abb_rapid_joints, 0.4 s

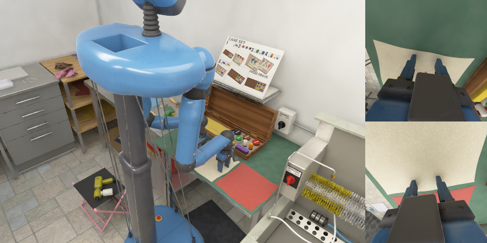R joints -3 -16 109 0 -93 -87, 334 -201 876, 0 0 -100, 100 0 0, 50. L joints -40 -3 97 0 -94 130, 339 -3 878, 0 0 -100, 100 0 0, 50. Torso joints 817. Base. Camera -586 -886 1949, 55 62 -56, 75 -66 0
T_ROB_R: MoveAbsJ [-3.4,-16.1,108.8,-0.1,-92.7,-86.6], vmax, fine, tool0;
T_ROB_R: g_MoveTo 50.0;
T_ROB_L: MoveAbsJ [-40.2,-2.8,96.6,0.0,-94.0,130.1], vmax, fine, tool0;
T_ROB_L: g_MoveTo 50.3;
Set_torso [816.5];
Set_base [0.0,0.0,0.0];

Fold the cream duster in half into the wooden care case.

T_ROB_R: MoveAbsJ [-3.4,-16.1,108.4,-0.1,-92.4,-86.5], vmax, fine, tool0;
T_ROB_L: MoveAbsJ [-40.1,-2.8,96.3,0.0,-93.5,130.0], vmax, fine, tool0;
Set_base [-0.1,-0.1,0.0];
